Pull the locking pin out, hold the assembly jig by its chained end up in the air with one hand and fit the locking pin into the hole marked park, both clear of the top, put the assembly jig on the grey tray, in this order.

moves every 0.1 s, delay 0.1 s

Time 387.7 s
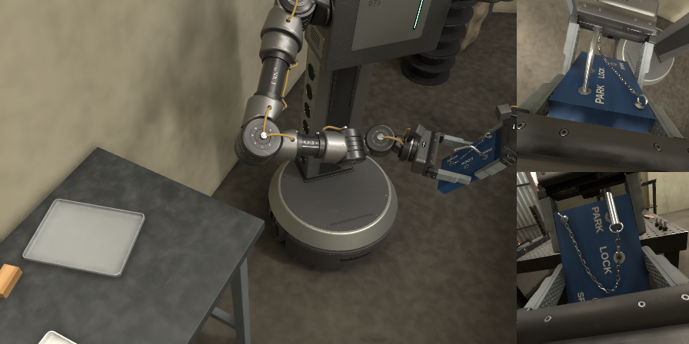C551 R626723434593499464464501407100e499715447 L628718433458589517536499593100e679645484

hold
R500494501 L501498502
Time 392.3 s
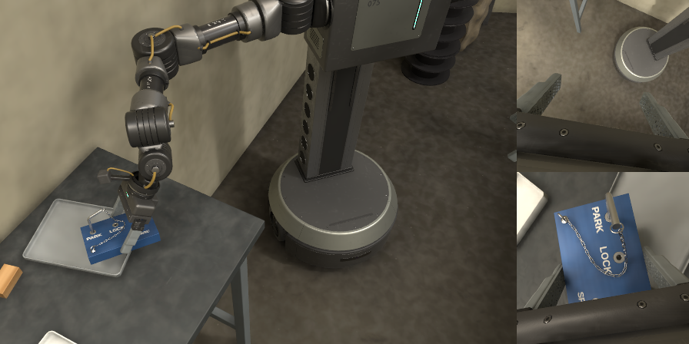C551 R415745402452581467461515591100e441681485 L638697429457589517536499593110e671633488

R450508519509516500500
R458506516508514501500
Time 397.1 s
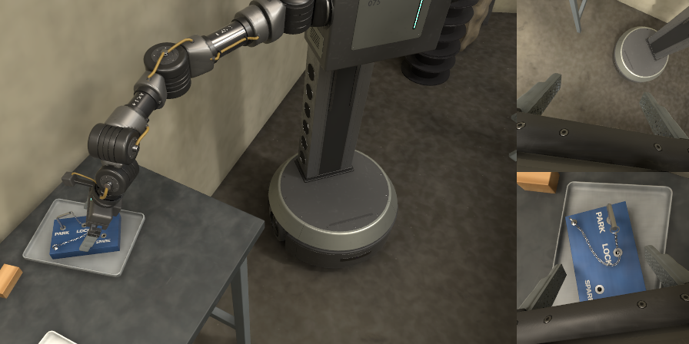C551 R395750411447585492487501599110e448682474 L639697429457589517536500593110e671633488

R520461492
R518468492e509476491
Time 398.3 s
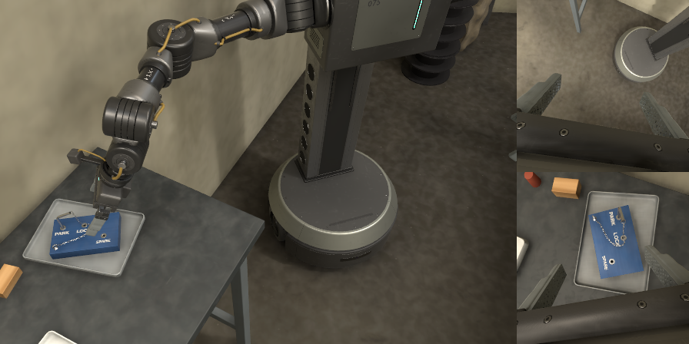C551 R406729407447585493487501599110e452666471 L639697429457589517536500593110e671633488

hold
hold
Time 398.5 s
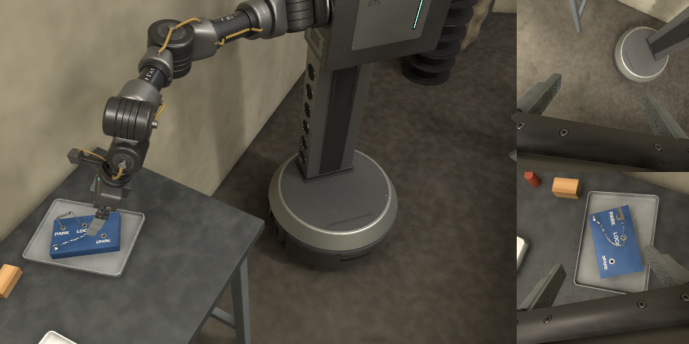C551 R406729407447584493487501599110e452666471 L639697429457589517536500593110e671633488

hold
hold
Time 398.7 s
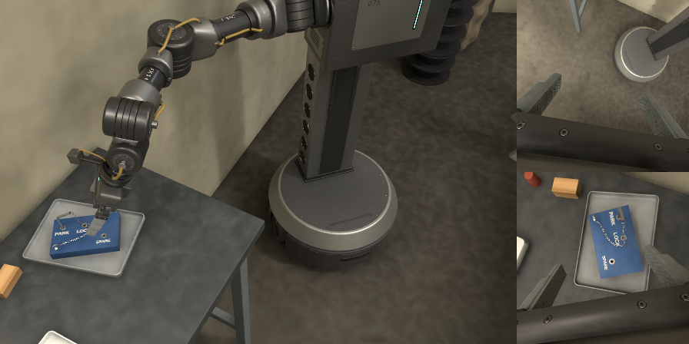C551 R406729407447585493487501599110e452666471 L638697429457589517536500593110e671633488

done
